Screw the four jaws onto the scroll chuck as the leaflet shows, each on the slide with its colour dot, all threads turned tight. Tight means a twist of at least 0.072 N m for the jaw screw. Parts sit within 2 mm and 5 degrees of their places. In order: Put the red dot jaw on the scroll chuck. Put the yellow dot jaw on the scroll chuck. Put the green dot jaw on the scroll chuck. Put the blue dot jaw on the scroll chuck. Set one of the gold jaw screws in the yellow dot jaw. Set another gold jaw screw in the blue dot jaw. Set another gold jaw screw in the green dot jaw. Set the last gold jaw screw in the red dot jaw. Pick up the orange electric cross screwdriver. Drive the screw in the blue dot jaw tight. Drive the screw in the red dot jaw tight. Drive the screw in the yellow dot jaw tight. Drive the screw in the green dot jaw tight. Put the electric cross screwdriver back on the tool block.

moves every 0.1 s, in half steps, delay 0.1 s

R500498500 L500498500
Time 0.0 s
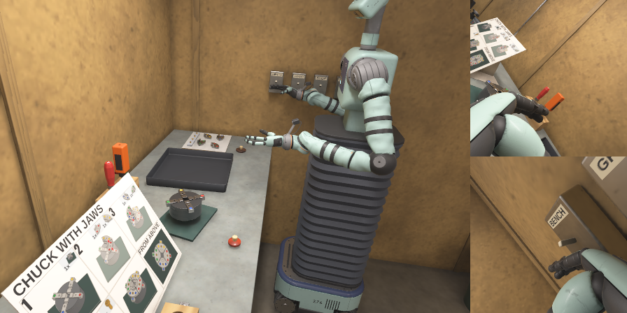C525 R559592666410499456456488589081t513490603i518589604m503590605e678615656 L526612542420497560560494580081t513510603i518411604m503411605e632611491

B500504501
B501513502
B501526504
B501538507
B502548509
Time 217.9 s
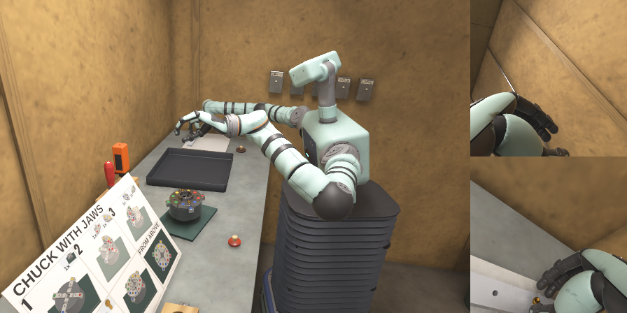C525 R448665674500600500416500554017t513525605i520554605m505554605e542618650 L470577441420558483552581529020t513477605i517444605m503445605e563597400

hold
hold
Rt500504500i500497500m500497500
Rt500506500i500494500m500495500
Rt500501500m500495500
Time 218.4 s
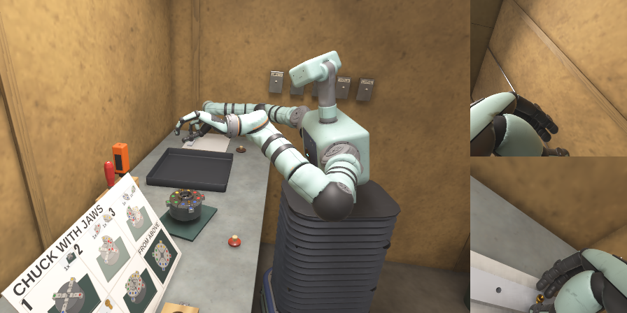C525 R449666674500600500416500554014t512525605i520551606m505552605e542618650 L470577441420558483552581529020t513477605i517444605m503445605e563597400

Ri500494500m500495500
Ri500494500m500495500
Ri500494500m500495500
Rm500494500
Rt500504499i499498499m500499499
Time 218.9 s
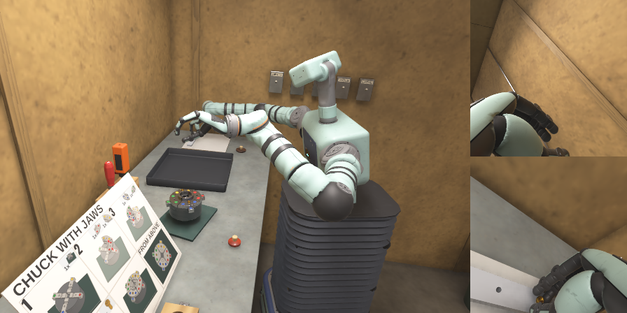C525 R448666674500600500416499554006t512526605i521543606m505545606e542618650 L470577441420558483552581529020t513477605i517444605m503445605e563597400

Ri499499499
hold
Ri500502500
Rm500499500
hold
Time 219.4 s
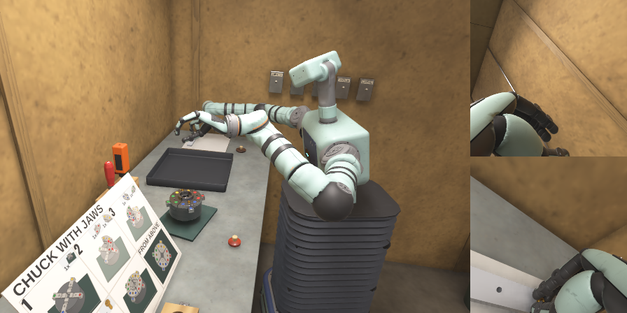C525 R448666674500600500416499554003t512527604i519540605m505546605e542618650 L470577441420558483552581529020t513477605i517444605m503445605e563597400

R503494500
R503486500
R501474498
R503456497500498500500
R502442491500494500500
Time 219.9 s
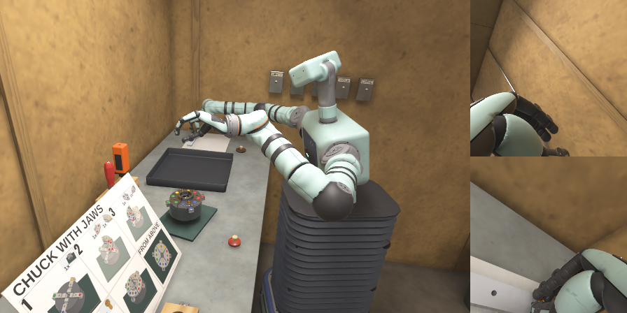C525 R448661674500600500415499553003t512527604i519540605m506545605e543616651 L470577441420558483552581529020t513477605i517444605m503445605e563597400

R502434467500488500500
R500434436500480500500
R498448408500472500500
R497462388498466499500
R496468380498458499500
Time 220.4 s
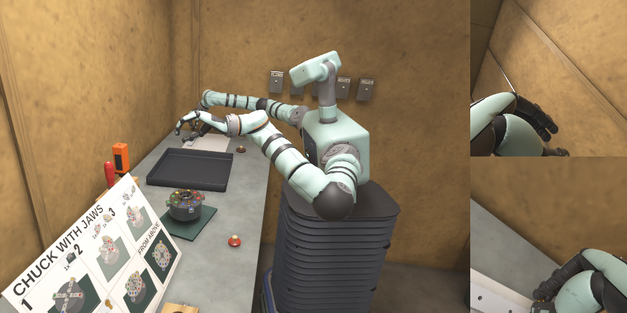C525 R448647654500600501406499534003t512528604i519541605m506545605e544610652 L470577441420558482552581529020t513477605i517444605m503445605e563597400

R495470378498450499500
R496472380498444499500
R496472380498438499500
R498470381498434499500
R498470381497434500500
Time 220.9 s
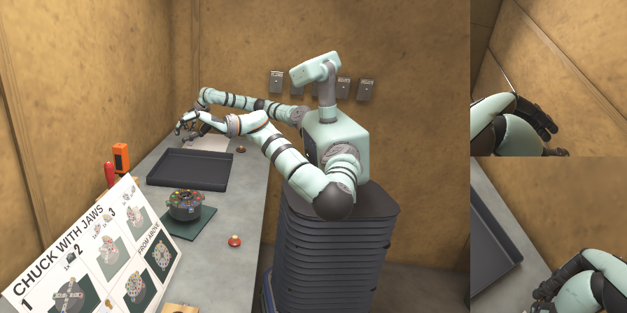C525 R447639622500600501402501480003t512528604i519541605m506545605e538612648 L470577441420558482552581529020t513477605i517444605m503445605e563597400

R496472380497434500500
R495472378500436500500
R495470378500440500500
R496470380497446500500
R498470381497454500500
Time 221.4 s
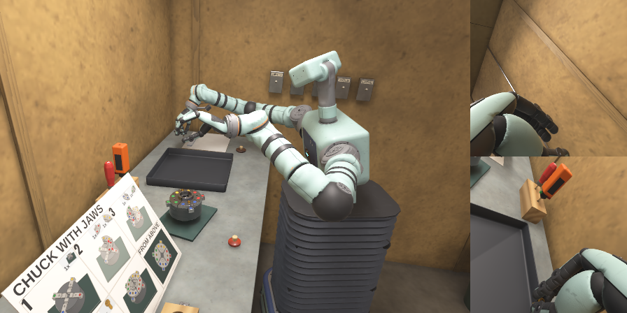C525 R445632588500600501430500429003t512528604i519541605m506545605e523613633 L470577440420558482552581529020t513477605i517444605m503445605e563597400

R498470384500462500500
R498472387500470500500
R497474397500476500500
R499478422499482502500
R501486450499490502500
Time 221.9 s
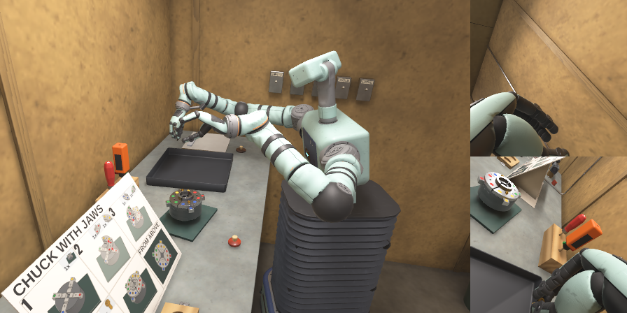C525 R444626559500600501452501412003t512528604i519541605m506545605e512609614 L470577440420558483552580529020t513477605i517444605m503445605e563597400

R503492479
hold
hold
hold
hold
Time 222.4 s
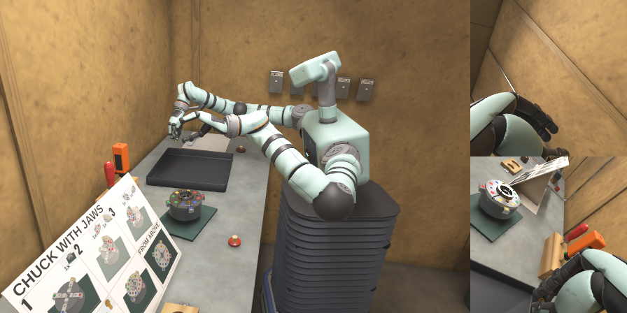C525 R444625556500600501453501411003t512528604i519541605m506545605e511608612 L470577440420558483552581529020t513477605i517444605m503445605e563597400

hold
hold
R502498504
hold
hold
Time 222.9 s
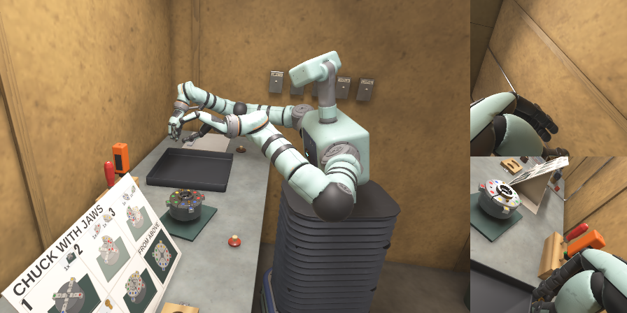C525 R444625557500600501453500412003t512528604i519541605m506545605e511609612 L470577440420558483552581529020t513477605i517444605m503445605e563597400

hold
B500503505
B501510519
B501518536
B501525549
B501528553
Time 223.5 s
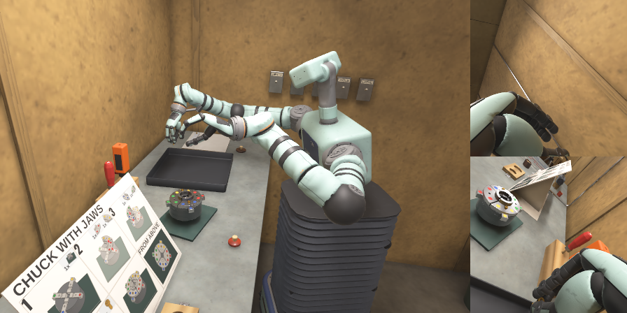C525 R442625539500600500461500408003t512528604i519542605m506545605e504608594 L478577425422558476550581532020t513477605i517444605m503445605e577597388

R506494495 B501526549
B500519536
B500509518
hold
hold
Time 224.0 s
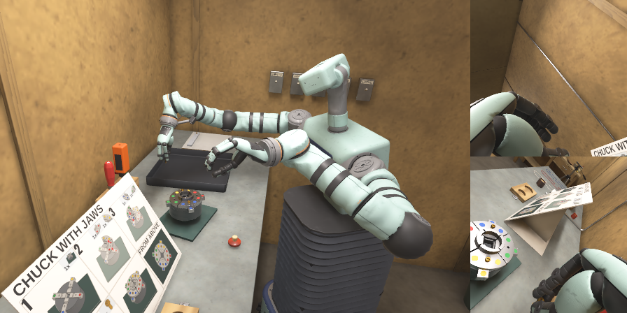C525 R445625504499600501473501404003t512528604i519542605m506545605e498609574 L495577396425558467545581539020t513477605i517444605m503445605e592597377

hold
hold
hold
hold
hold
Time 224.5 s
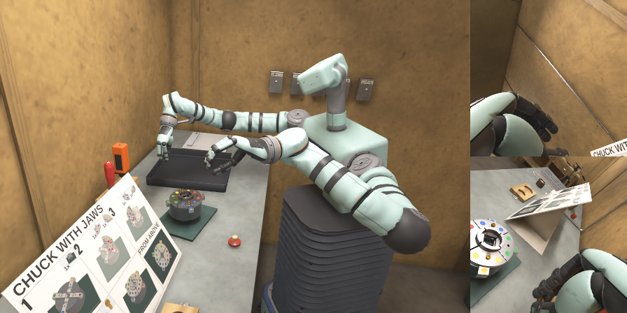C525 R444625505500600501473501404003t512528604i519542606m506545605e498608574 L494577397426558466545580539020t513477605i517444605m503445605e593597377

hold
hold
hold
E512502
E538505
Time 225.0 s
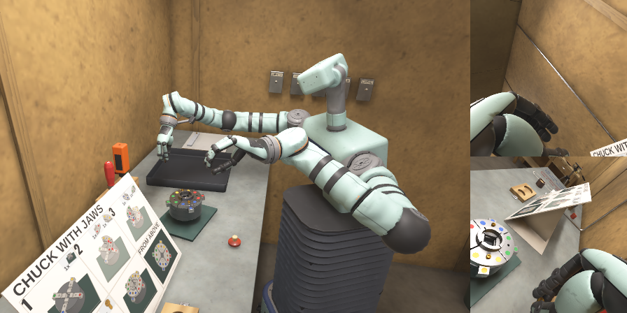C525 R444625505500600501473500404003t512528604i519542606m506545605e498608574 L494577397426558466545581539020t513477605i517444605m503445605e593597377

E571509
E602513
E625516
E636517
E634517
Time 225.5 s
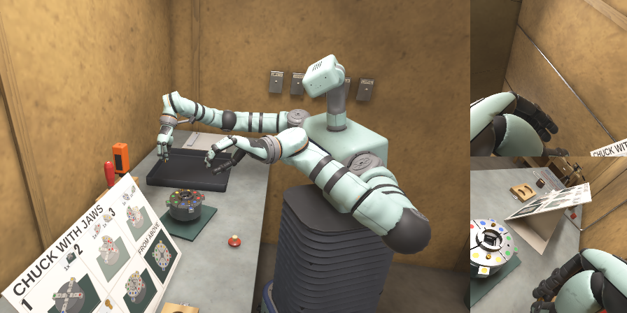C525 R444625505500600501473500404003t512528604i519542606m506545605e498608574 L494577397426558466545581539020t513477605i517444605m503445605e593597377

E618515
E591511
E555507
hold
hold
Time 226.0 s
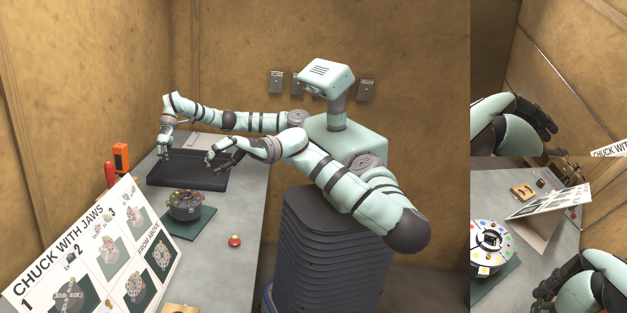C525 R444625505500600501473500404003t512528604i519542606m506545605e498608574 L494577397426558466545581539020t513477605i517444605m503445605e593597377

hold
hold
hold
hold
R510498485
R519498464500496500500
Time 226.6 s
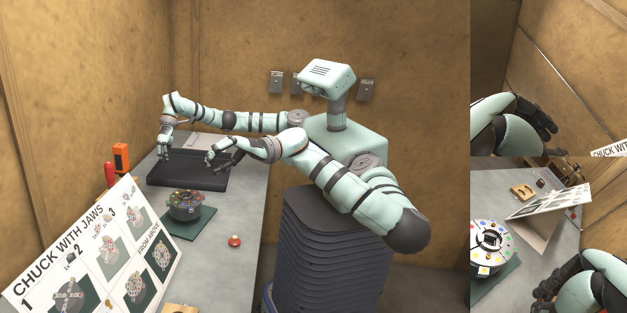C525 R445625504500600501473500404003t512528604i519542606m506545605e498609573 L494577397426558466545581539020t513477605i517444605m503445605e593597377

R530500437500492500500
R541504415498488499500
R545512406498484499500
R543524410500482500500
R533546434500486500500
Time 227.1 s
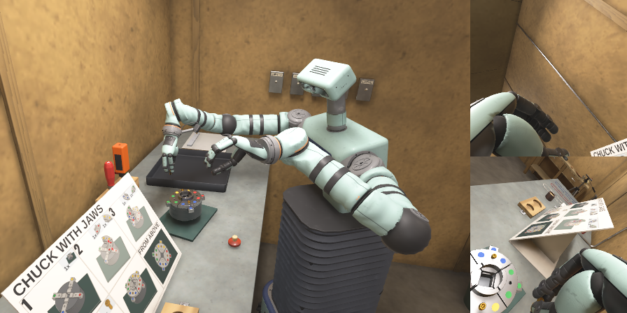C525 R455629481500600501485501401003t512528604i519542606m506545605e498610558 L494577397426558466545580539020t513477605i517444605m503445605e593597377

R521562459497492501500
R511558483
R505542498
R503522503
hold
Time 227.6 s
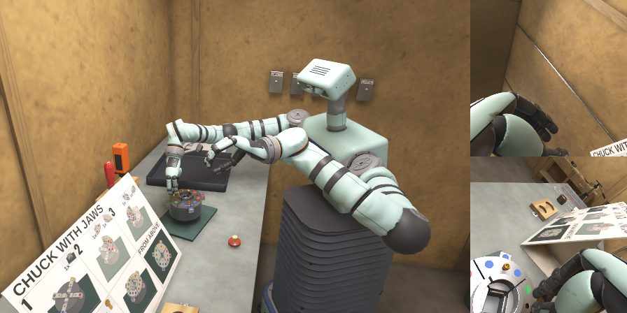C525 R457642475500600500489500401003t512528604i519542606m506545605e499618556 L494577397426558466545581539020t513477605i517444605m503445605e593597377

hold
hold
R502500501499500497500
R502502501
R502502501
R503502503
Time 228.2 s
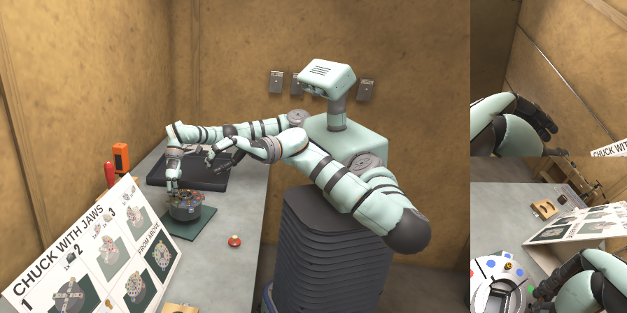C525 R457643475501600499489500401003t512528604i519542606m506545605e499618555 L494577397426558466545580539020t513477605i517444605m503445605e593597377

R503502503
R501502503
hold
R503500503
hold
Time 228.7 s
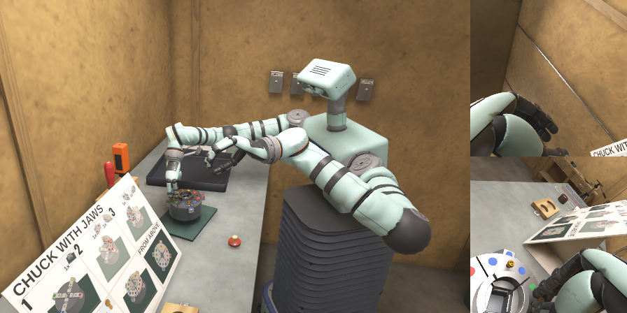C525 R457645475501600499489500401003t512528604i519542606m506545605e499619555 L494577397426558466545581539020t513477605i517444605m503445605e593597377

hold
hold
R500500504
R498502504
R500502504
R501502503
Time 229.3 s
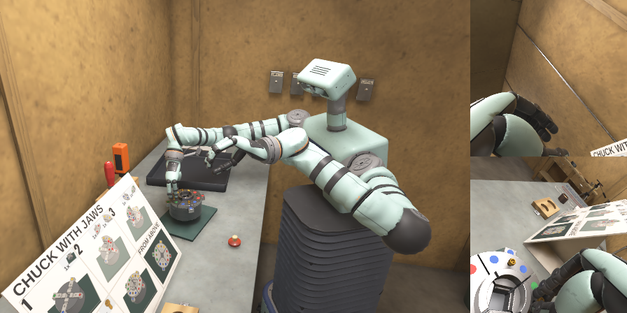C525 R457645475501600499489500401003t512528604i519542606m506545605e499620556 L494577397426558466545581539020t513477605i517444605m503445605e593597377

R501502503
R503500503
R503500503
Rt500501500i500501499
hold
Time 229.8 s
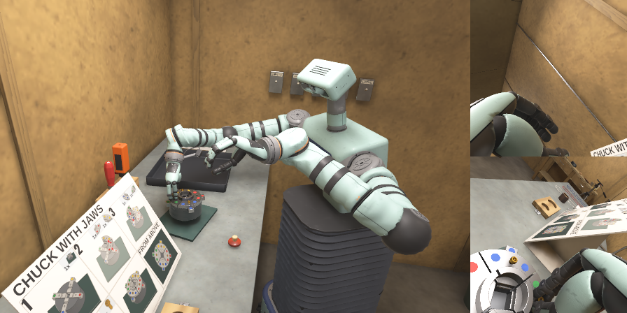C525 R457647475501600499489500401003t512528604i520542606m506545605e499620556 L494577397426558466545581539020t513477605i517444605m503445605e593597377

hold
Rm500500499
Rt500500499i500501500m500501500
Rt500499500i500502501
Rt500498500i500503501m500502500
Rt500497500i500504501m500503500
Rt500496500i500505501m500504500
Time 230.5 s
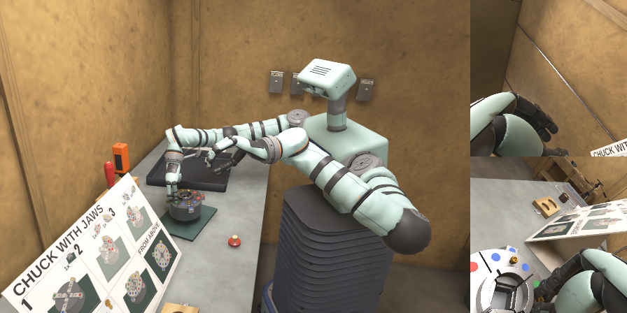C525 R457647475501600499489500401007t512526604i519544606m506547605e499620556 L494577397426558466545581539020t513477605i517444605m503445605e593597377

Rt500495500i500511499m500507500
Rt501497500i501515498
Rt501500500i501515497
Rt501502500i501508498
R503490503i500500501
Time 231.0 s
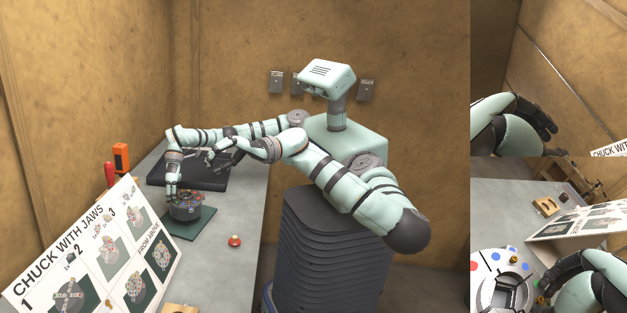C525 R457647475501600500489500401021t513523604i520558604m506554605e499620556 L494577397426558466545580539020t513477605i517444605m503445605e593597377

R503480503i500501501
R502464501498502499500i500501501m500499500
R502444501498508499500i500499500m500500501
R503434514499522502500i500496500m500500501
R502434533497540507500m500501500
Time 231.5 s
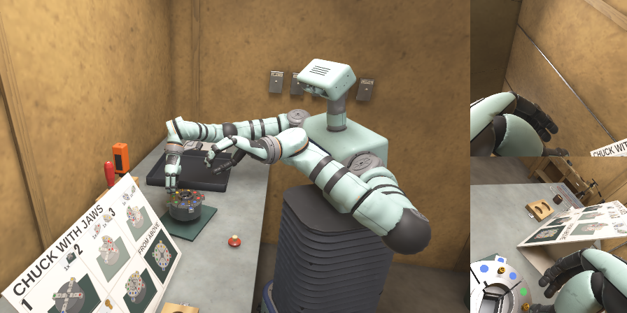C525 R457636476501600499480499402019t513524604i520557605m506554606e498615558 L494577397426558466545580539020t513477605i517444605m503445605e593597377

R502446548493552512500i500501500m500499499
R502470555489558517500t500501500i500502500
R502486553485558520500t500499500i500501500
R502490548480554522500t500501500i500499500
R502492544478552523500t499500500
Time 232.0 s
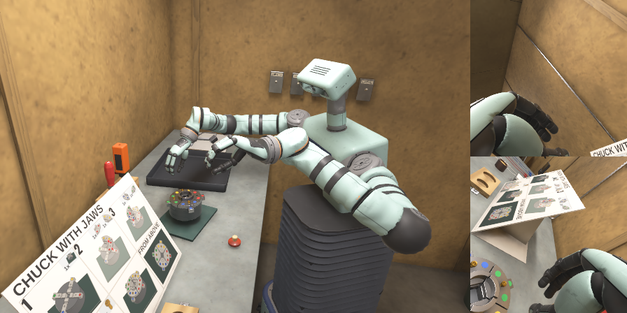C525 R456628489480598491435480427018t513524604i520557605m506553605e499614578 L494577397425558466545581539020t513477605i517444605m503445605e593597377

R504492543475552524500t500501500
R504492543472550527500
R503492545466544530500
R501492550464540531500
R502492555462538534500
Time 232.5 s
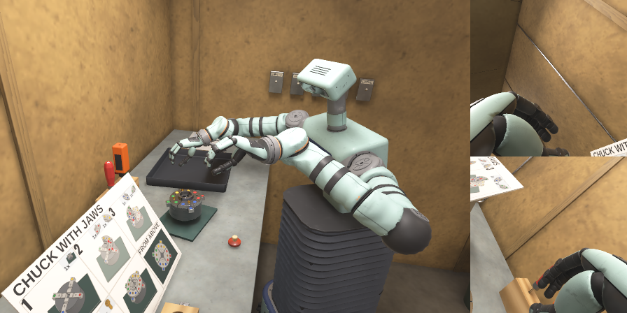C525 R456625501449583479422445471017t513525604i520556605m506553605e504624589 L494577397426558466545581539020t513477605i517444605m503445605e593597377

R501492561462532536500
R499492571464524535500
R499492571475514531500
R499492556487506521500
R498494536495504513500
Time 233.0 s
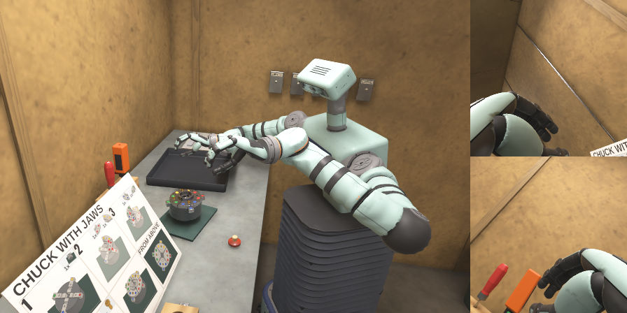C525 R455622518424558470439421503017t513525604i520556605m506553605e514635602 L494577397425558466545581539020t513477605i517444605m503445605e593597377

R498496516498502506500
hold
R502498501
Re496494498
hold
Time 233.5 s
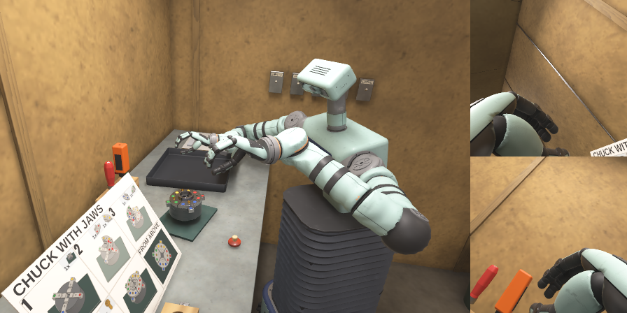C525 R455622520422556470441420505017t513525604i520556605m506553605e515634604 L494577397426558466545580539020t513477605i517444605m503445605e592597377

hold
B499496496
B497484484
B493470469
B490458457
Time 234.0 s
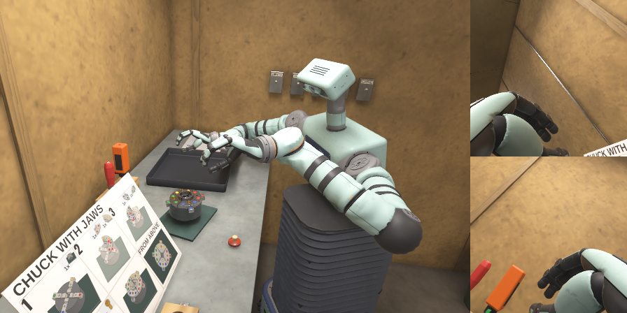C525 R455622533421556475441420507017t513525604i520556605m506553605e520634617 L488578408424558471547580537020t513477605i517444605m503445605e585597386

B488452451
B488453453
B491461460
B494474473
hold
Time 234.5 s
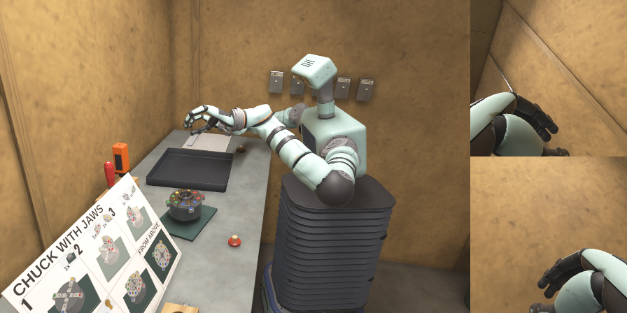C525 R460622584418555486443420517017t513525604i520556605m506553605e536634652 L473576457420557482552581528020t513477605i517444605m503445605e566597414

hold
hold
hold
hold
hold
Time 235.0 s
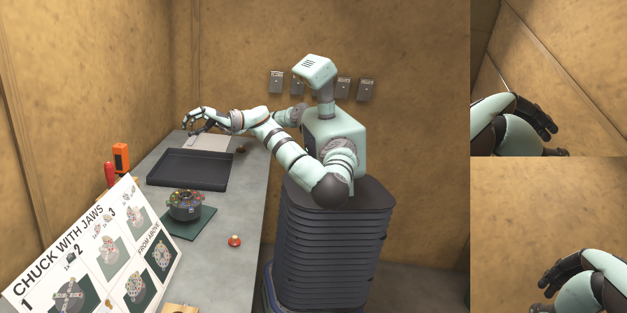C525 R460622583418556487443420517017t513525604i520556605m506553605e537634653 L473577455420558483552580529020t513477605i517444605m503445605e565597415

hold
hold
hold
hold
E498499
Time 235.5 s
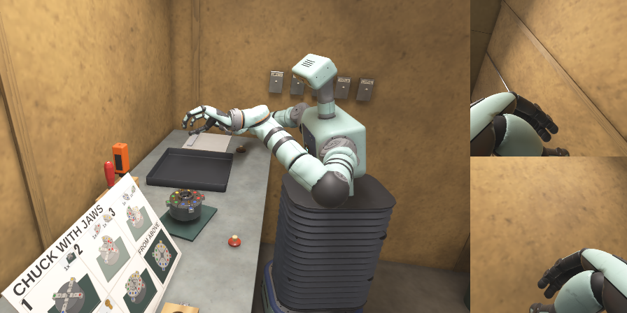C525 R460622583418556487443420517017t513525604i520556605m506553605e536634653 L473577455420558483552580529020t513477605i517444605m503445605e565597415

E481497
E452494
E418491
E389487
E370485
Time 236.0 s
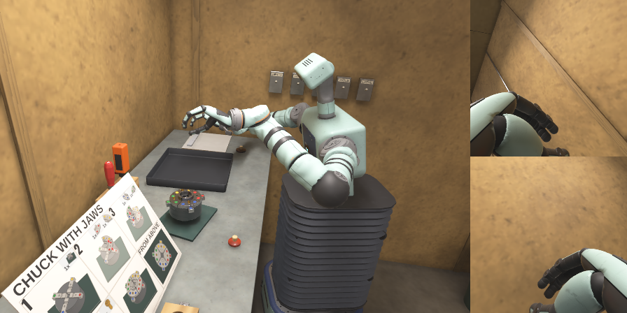C525 R460622583418556487443420517017t513525604i520556605m506553605e536634653 L473577455420558483552581529020t513477605i517444605m503445605e565597415

E364484
E372485
E393487
E425491
hold
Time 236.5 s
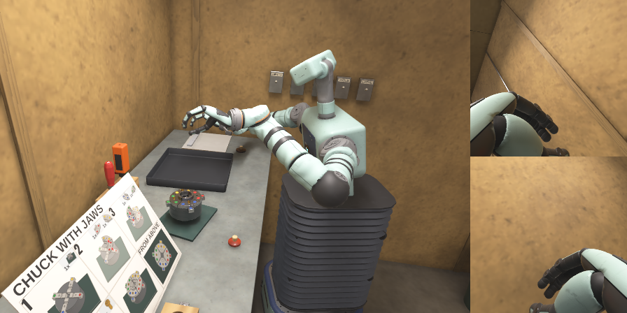C525 R460622583418556487443420517017t513525604i520556605m506553605e536634653 L473577455420558483552581529020t513477605i517444605m503445605e565597415

hold
hold
hold
hold
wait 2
R502480507500500497500
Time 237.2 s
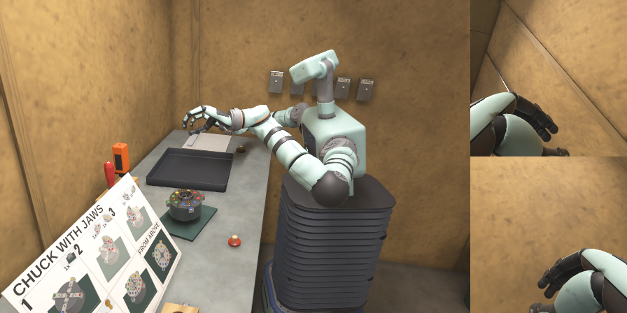C525 R460622583418556487443420517017t513525604i520556605m506553605e536634653 L473577455420558483552581529020t513477605i517444605m503445605e565597415

R501458514501500496500
R500432524501500493500e492450515
R499410534501500487500e492430520
R498400550503500481500e501416525
R496400564503500479500e513408531
